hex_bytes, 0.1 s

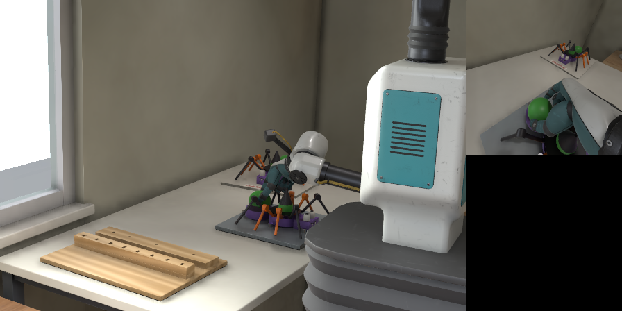R 95 596 1936, -49 87 4, 2 -3 100, 33, tips 22 15 125, 13 80 126, 7 45 62, -10 44 55, -22 42 51. Base. Camera 663, 1 24 97, 100 -3 0

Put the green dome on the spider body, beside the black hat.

7F37FA81A800800800D20800800800800800800800800800800800800800800800800800800
